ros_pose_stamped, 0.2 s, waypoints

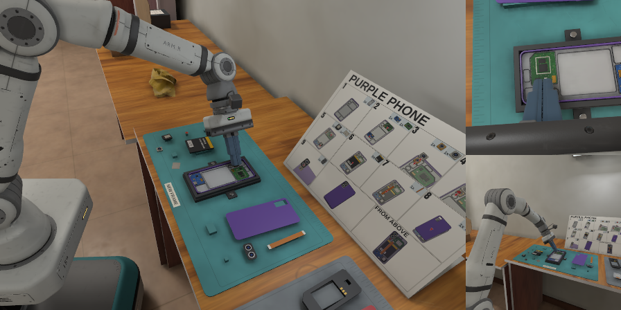R 604 88 31, 21 -51 -83, -93 -37 -1, 0. Base. Camera 529 -441 513, 9 75 -66, 100 -7 6
pose: {position: {x: 0.6037, y: 0.0883, z: 0.0313}, orientation: {x: 0.792, y: -0.539, z: 0.242, w: 0.157}}
gripper: {position: 0.0000}
base: {forward: 0.0000, left: 0.0000, turn_left: 0.000}

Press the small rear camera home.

pose: {position: {x: 0.6040, y: 0.0883, z: 0.0352}, orientation: {x: 0.796, y: -0.536, z: 0.235, w: 0.157}}
gripper: {position: 0.0047}
base: {forward: 0.0005, left: 0.0000, turn_left: 0.000}
